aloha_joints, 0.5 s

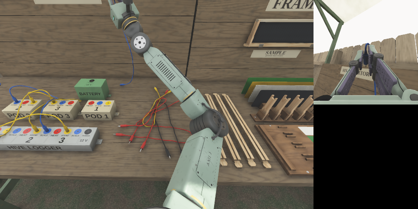R joints 33 82 -56 91 123 12 121, 885 174 512, 54 50 67, 57 -81 14, 11. Torso joints 613. Base. Head 0 40. Camera 241 0 502, 76 0 -64, 0 -100 0
[0.577, 1.435, -0.981, 1.596, 2.147, 0.212, 2.112, 0.09, 0.613, 0.000, 0.000, 0.000, 0.000, 0.700]

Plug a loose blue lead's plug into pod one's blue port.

[0.893, 1.907, -1.284, 1.722, 2.603, -0.020, 2.219, 0.00, 0.613, 0.000, 0.000, 0.000, -0.001, 0.700]
